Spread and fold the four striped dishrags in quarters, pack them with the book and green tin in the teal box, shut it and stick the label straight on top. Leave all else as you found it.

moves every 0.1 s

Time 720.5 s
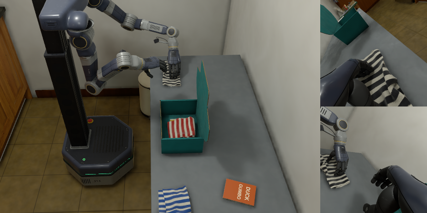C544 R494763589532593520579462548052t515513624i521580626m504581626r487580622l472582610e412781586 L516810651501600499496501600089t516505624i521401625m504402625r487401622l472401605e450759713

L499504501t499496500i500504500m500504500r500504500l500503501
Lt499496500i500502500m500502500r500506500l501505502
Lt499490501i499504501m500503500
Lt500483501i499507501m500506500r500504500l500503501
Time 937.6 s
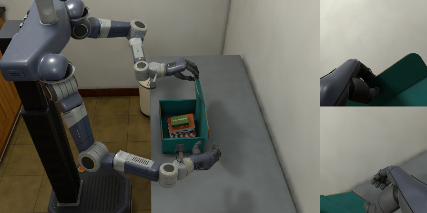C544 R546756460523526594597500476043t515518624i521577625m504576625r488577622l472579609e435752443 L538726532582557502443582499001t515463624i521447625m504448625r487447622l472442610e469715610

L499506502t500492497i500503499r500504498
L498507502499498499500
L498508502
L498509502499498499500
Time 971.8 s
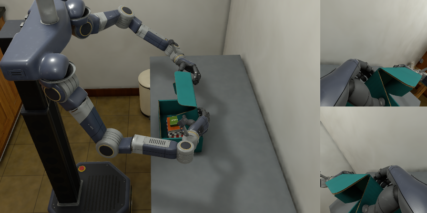C544 R534753501474531591592479533057t516511625i521583626m504583625r487583621l472585609e448751459 L531753559482532407406521525057t516489625i521417626m504417625r487417621l473415610e451709636

R493501500500500495500t500501500i500499500m500499500 L493502499500500495500t500500499
R493502500500500495500t500506500i499496500m500497500r500494500l500494500 L493501499500500495500
R493502500501500496500m500498500 L493501499500499496500t499501499
R493502500501500496500t500504500m500498500r500494500l500495500 L494502499500499496500
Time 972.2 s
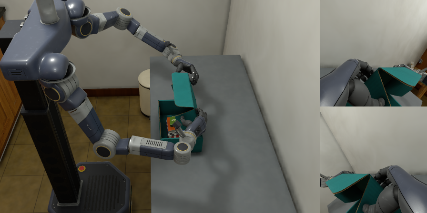C544 R531754501476533591590472533054t515513625i521582626m504581625r487579621l472580610e445752459 L529754559485533407407527525057t515489624i521417626m504417625r487417621l473415610e448712637

R494502500500500496500t500502500i500497500 L494502499500500496500
R494502499500500496500t500501500i500498500r500499500 L494502499500500496500
R494502499500500496500t500500499 L494502499500500496500
R495502500500500497500i500499500 L495501499501500497500
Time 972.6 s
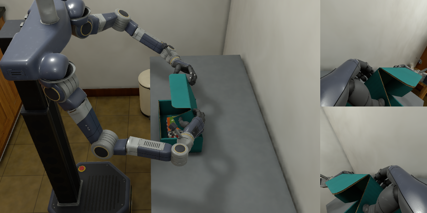C544 R529755501478534591588467533054t515512625i521582626m504581625r487578622l472579610e443754459 L527755559487534407409533525058t515490624i521417626m504417625r487417621l473415610e445715637

R495501500500500498500m501500500 L496501499501500497500
R496501500500500498500t500500501 L497501499t500499501
L497500499500500499500
R498500500
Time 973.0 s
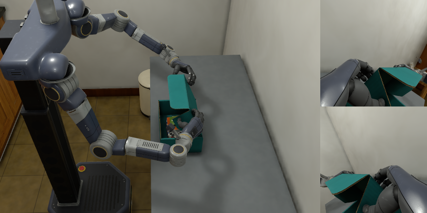C544 R528755501479535591587464533056t515511625i521582626m505581625r487578622l472579610e442754460 L526755559488535407410536525058t515490625i521417626m504417625r487417621l473415610e445715638

Rm499500500
hold
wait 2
R497500500501500499500 L498500499500500499500
R496501500501500498500 L497500498500500498500
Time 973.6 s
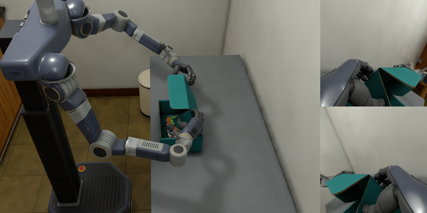C544 R528755501479535591587464533055t515511625i521582626m504581625r487578622l472579610e442754460 L525755559488535407410536525058t515490625i521417626m504417625r487417621l473415610e444716638

R496501500500500497500 L496501499500500497500
R495501500500500497500 L495501499500499496500t501499499
R494502500500500497500 L495502499500499496500
R494503500501500496500 L494502499500500496500
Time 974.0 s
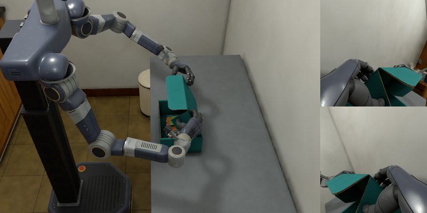C544 R527756501481536591585460534055t515511625i521582626m504581625r487578622l472579610e440755460 L524756558490536407412541525058t515490624i521417626m504417625r487417621l473415610e442718638

R494503500501500495500 L494502499500500496500
R494503500500500496500 L494503498500500496500
R494503500500500496500 L494503498500500495500
R494503500501500495500 L494503499500500495500
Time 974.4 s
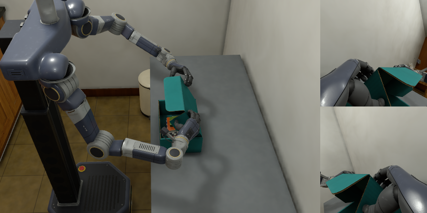C544 R525758500483536592582454533055t515511625i521582626m504581625r487578621l472579610e439756461 L522758558492536407415546525058t515490624i521417626m504417625r487417621l473415610e440720638

R494504500501500495500 L494503499500500496500
R494504500500500496500 L494503499500500496500t500499501
R494503500500500496500 L494503498500500496500
R494503500501500496500 L494503498500500496500
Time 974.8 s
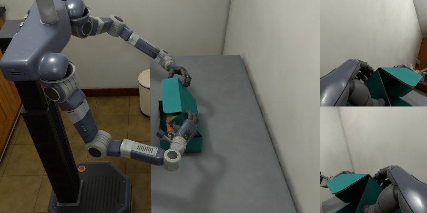C544 R523759500486537592579448533056t515511625i521582626m504581625r487578621l472579610e437757462 L520759558495537407418552525057t515489624i521417626m504417625r487417621l473415610e438723637

R495503500501500496500 L495503499500500495500
R495504500500500495500 L495503499500500495500
R494504500500500495500 L494503499501500496500
R494504500500501496500 L494503499501500496500
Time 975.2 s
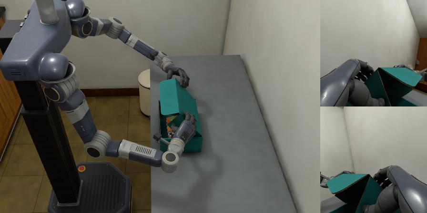C544 R521761500488537592575443533056t515511625i521582626m504581625r487578621l472579610e435758463 L518761558497537407422557525057t515489625i521417626m504417625r487417621l473415610e436726637

R495504500500501496500 L495503499500500496500
R495504500501500496500 L495503499500500495500
R495504500501500496500 L495504499500500495500
R495504500500500496500 L495504499500499496500i500501500
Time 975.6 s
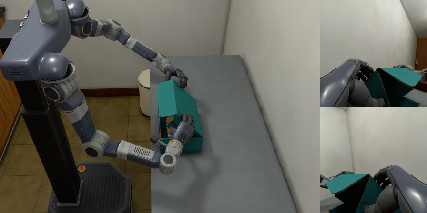C544 R519763500491537592572438532056t515511625i521582626m504581625r487578621l472579610e433759463 L516763558500538407426562526057t515489625i521417626m504417625r487417621l473415610e434728636

R495504500500500496500 L495504499500500496500
R495504500500500496500 L495504498500500496500t501500499i500502499
R495504500501500496500 L496504498500500496500
R495504500501500495500 L495504499500500496500
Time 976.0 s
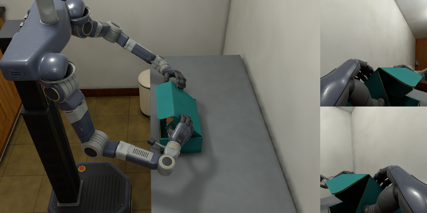C544 R518765500493538592568434532056t515511625i521582626m504581625r487578621l472579610e432759464 L515765558502538407430567525057t515490624i521418625m504417625r487417621l473415610e433731635

R495504500500500495500 L495504499501500496500
R495504500500500496500 L495504499501500495500
R496504500500500496500 L495504500500500495500
R496504499500500496500 L496504500500500496500t501499501i499500501
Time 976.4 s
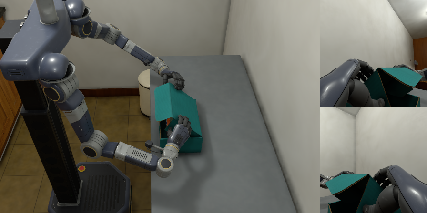C544 R516767500496538592563429532056t515511625i521582626m504581625r487578621l472579610e431759464 L513767558505538408435571526058t515490624i521417625m504417625r487417621l473415610e432733634

R496504499501500495500 L496504499500500496500
R496505500501500495500 L496504499500500496500
R496505500500500496500 L496504499500500496500i500501500
R496505499500500496500 L496505499500500495500t502499500
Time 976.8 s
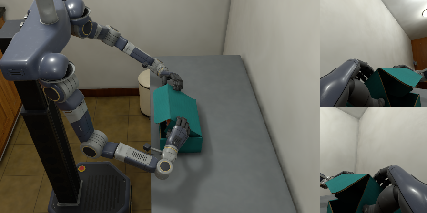C544 R515769500499538593558425532056t515511625i521582626m504581625r487578621l472579610e431759465 L512769558507538408439575526058t515490625i520417626m504417625r487417621l473415610e431735632

R496505499500500496500 L496505499500500495500
R496504499501500496500 L496504500500500496500
R496504499501500496500 L496504500501500497500t501499500i501501500
R497504500500500497500 L496503499501500497500
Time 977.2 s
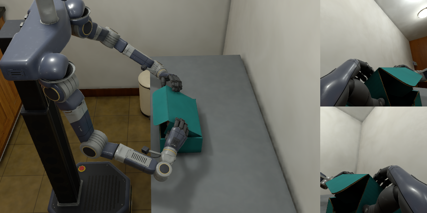C544 R514771500501537593553421531056t515511625i521582626m504581625r487578622l472579610e431760465 L511771558510538408444579526057t515489624i521417625m504417625r487417621l473415610e430737631

R497502500500500498500 L497502499500500497500
R498501499500500498500 L498501499
R498501499
hold
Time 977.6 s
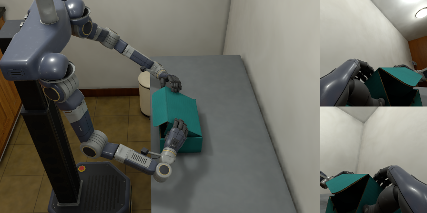C544 R513772500502538593551420532056t515511625i521582626m504581625r487578622l472579610e431759465 L510772558511538408446580527057t515489624i521417625m504417625r487417621l473415610e430738630

R499500500
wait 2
R499499498i500499500r500501500l500501500 Lt500499500
R499497495t500499500i500501500m500502500r500504500l500505500
R500496492i500502500m500503500r500506500l501507500
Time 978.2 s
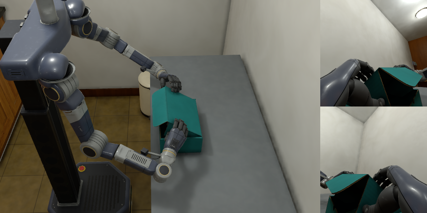C544 R513772499502538593551420532056t515510625i521582626m504582625r487579622l472580610e431759464 L510772558511537408446580526057t515489624i521417625m504417625r487417621l473415610e430738630

R500495490t500498500i500503500m500504500r500507500l501508500
R500494489t501497499i500503500l501503500 Li499501500
R500492489t501497499i500503500m500503500r500504500l500503499
R500491492
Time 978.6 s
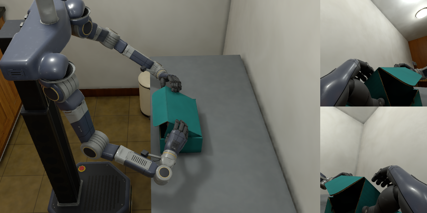C544 R514769494502538593551420531063t515507624i521586626m504586625r487586622l473587610e432759463 L510772558511538408446580526057t515489624i521417625m504417625r487417621l473415610e430738630

R499490496499501500500t500498500i500502500m500503500r500503500l500504499
R497487499496503502500t500498500i500502500 Li500502500
R496485500494505504500i500502500m501502500
R495484500492507505500t500498500i500503500m501502500r500502500l500501500
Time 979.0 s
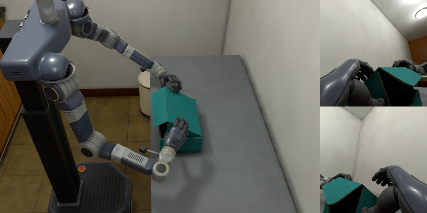C544 R513764493504543590555423534068t515505624i521588626m504588625r487589622l473591608e428760464 L510772558511538408446580526057t515489624i521417625m504417625r487417621l473415610e430738630

R494483500490508505500t500498500m500502500
R494483500488509506500t500497500i500502500m500503500r500503500l500502499
R494484500487510507500i500502500 Li501502500
R494486500487510507500t500497500i500502500m500503500r500503500l500504499
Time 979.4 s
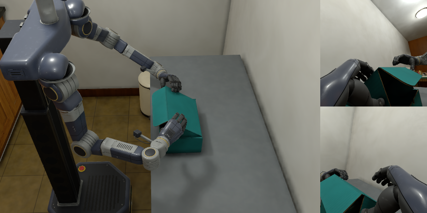C544 R511758493511559580567436538074t515502624i521591626m504591625r487592622l473591609e421762468 L510772558511538408446580526057t515489624i521417625m504417625r487417621l473415610e430738630

R495488501488510507500i500502500
R496490502489509506500 Li500503499
R496492503490508505500
R497493505490508505500
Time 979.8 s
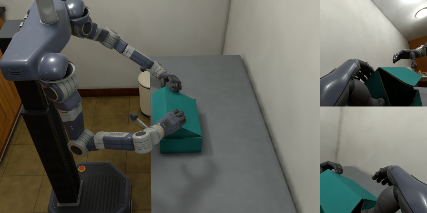C544 R510754493515573566578450538078t515500624i521593626m504593625r487594622l473595607e417763469 L510772558511538408446580526057t515489624i521417625m504417625r487417621l473415610e430738630

R497494508490508506500
R497494512490508506500
R497494514490508505500 Lt501500500
R497495516490507505500 Li500502501
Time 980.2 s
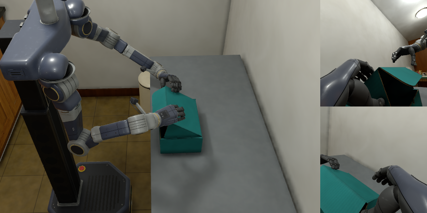C544 R509752498516584552586463534078t515500624i521593626m504593625r487594622l473595607e417763470 L510772558511538408446580527057t515489624i521417625m504417625r487417621l473415610e430738630

R497496517490507505500t500499500i500501499m500501500l500501500
R498496518490508505500 Lt500501500
R498497518490508505500i500501500
R497497518490508506500
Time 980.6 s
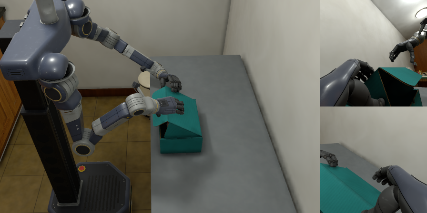C544 R508751506513592537593475528079t515499624i521594625m504594625r487594622l473595607e421762469 L510772558511537408446580526058t515490624i521417626m504417625r487417621l473415610e430738630

R497498517490508506500 Li499503500
R498500519489509506500e527494498 Lt500499500
R498502521488510506500
R498504522487510507500 L499500499
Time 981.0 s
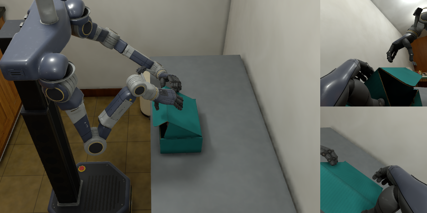C544 R508751514508598519598488518080t515499624i521594626m504594625r487594622l473595607e432760469 L510772558511537408446580526058t515490624i521417626m504417625r487417621l473415610e430738630

R498506524488509507500
R498507521490508505500
R497508517492507504500
R498509512495504503500 Li500502500
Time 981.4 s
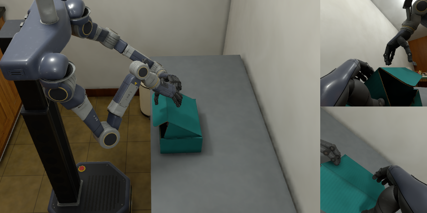C544 R507754523501600502600499506080t515499624i521594626m504594625r487594622l473595607e443755474 L510772558511537408446580526058t515490624i521417626m504417625r487417621l473415610e430738630

R499510507 Li501502499
R499512503499500500500
R498513501500500500500
R499512500
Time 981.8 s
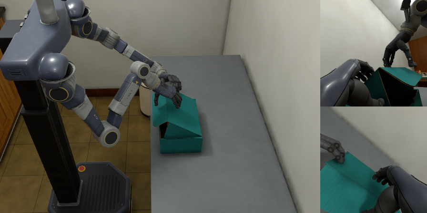C544 R507760525499600500600501505080t515499624i521594626m504594625r487594622l473595607e442756475 L510772558511538408446580526058t515490624i521417625m504417625r487417621l473415610e430738630

R499511500
R499509500
R499507499
R499504499 Li499502501
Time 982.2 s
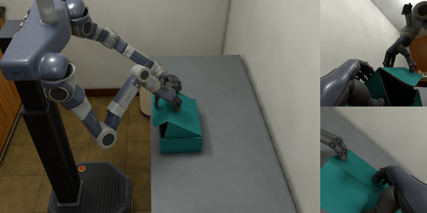C544 R507764526499600500600501505080t515499624i521594626m504594625r487594622l473595607e439757474 L510772558511538408446580526058t515489624i521417625m504417625r487417621l473415610e430738630

hold
hold
R499500499t500501500i500499500m500499500 Lt501499500
R499501498500500499500t500502500i500498500m500498500r500499500l500499500
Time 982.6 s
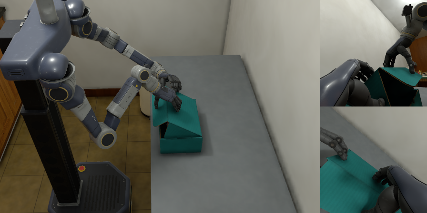C544 R507765526499600500600501505079t515500624i521594626m504594625r487594622l473595607e439757474 L510772558511537408446580526058t515490624i521417626m504417625r487417621l473415610e430738630

R499502498500500498500t500506501m500499500
R499502498500500497500t500509501i500497500m500498500r500495500l500497501 L499499499
R499503498500500496500 L499499500
R499503498500500496500i500497500m500497500r500496500l499500500 L499499501m500499500r500499500l500499500
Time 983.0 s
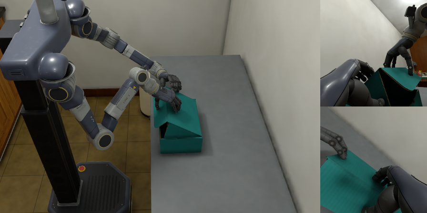C544 R507766526505600500600495505071t515506625i521592625m504592625r487589622l473589609e436758474 L510772559511538408446580526058t515490624i521418626m504417625r487417621l473415610e430738630

R499503498500500496500i500496501m500497500r500498500l499500500 L499499501i500501499
R499503498500500496500t500504500m500497500r500498500 L499498502t501499500i501500499
R499503499501500496500i499496500m500497500 L500498503
R499503499501501496500i499497500 L500498503t501500500i500498500
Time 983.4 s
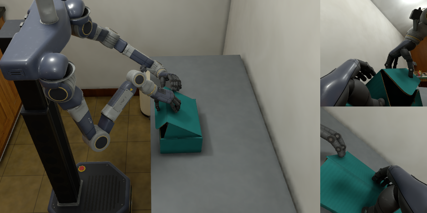C544 R507767525511599501599489505068t515507625i521589626m504590625r487587622l473587610e432760473 L510772560511537408446580526057t516489624i521418625m504416625r487416621l473414609e430737631

R499503498500501495500t500504500r500499500l499502499 L500498503
R499503498500500495500t500505500i500497500m500498500r500498500l499501499 L500498504t499501500
R499502499500500495500 L500498504t499501500
R499502499500500496500t499505500i500497500m500498500r500498500l500501499 L499499504i500499500m500499500r500499500
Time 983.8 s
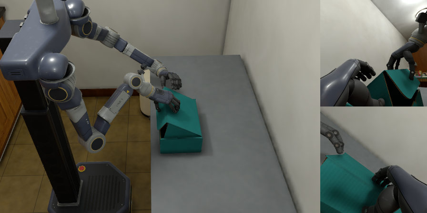C544 R507767525518598500598482505065t516508625i521588626m504588625r487585622l473584611e427761472 L511771562511537408446580526059t515490624i521417625m504416625r487416621l473414609e430737631

R499503499501500496500i500497500r500498500 L499499504
R499503499501500495500t499505500i500496500m500498500l499502499 L500499504
R499503499500500495500m500498500r500498500l499502498 L500498505
R500503499500500495500t500505499i500496500m500498500 L499498504
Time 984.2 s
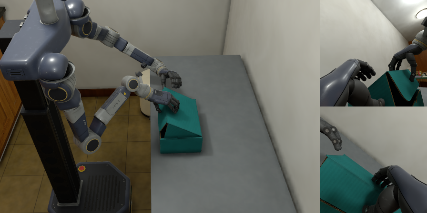C544 R507768525525597501597475505061t515510625i521586626m504587625r487583622l473583610e423762472 L511771565511537408446580526060t515490624i521416625m504416625r487415621l473414609e430736632

R500503499500500495500t500505499i500496500m500498500r500498500l499500498 L499499504
R499503499500500495500t500506500i500495500m500497500r500498500l500499499 L499499504
R499503499501500496500t500506500i500495500m500496500r500497500l500498500 L500498504
R499503499501500496500t500506500r500497500l500498500 L500499504
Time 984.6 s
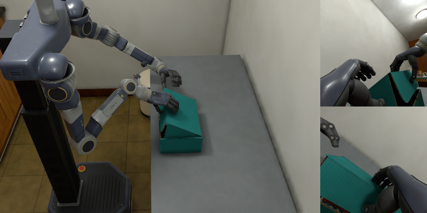C544 R508769525532595502595468504057t515512625i521584626m504584625r487581622l473582609e418763471 L511770567511537408446580526060t515490624i521416625m504416625r487415621l473414609e430736632

R499503499500500495500t500506500i500495500l500498500 L499499504
R499503499500500496500t500507500m500497500r500498500l500498500 L499499504
R499502499501500497500t500505500i500498500m500498500r500498500 L499499503
R499502499501500497500t500503500i500499500m500499500 L499499501
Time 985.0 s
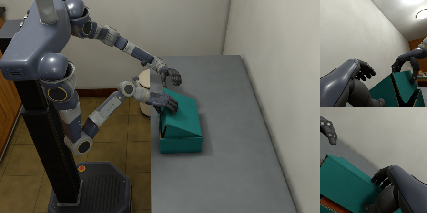C544 R508770525537593502593463504054t515514625i521583626m504583625r487579622l472580609e413763471 L511770569511537408446580526060t515490624i521416625m504416625r487415621l473414609e430735633

R499502499500500497500t500501500m500500499r500499500 L499499501
R500502499t500499500i500501500m500501500r500501500l500501500
R500501499i500501500 L500499500
Ri500501500
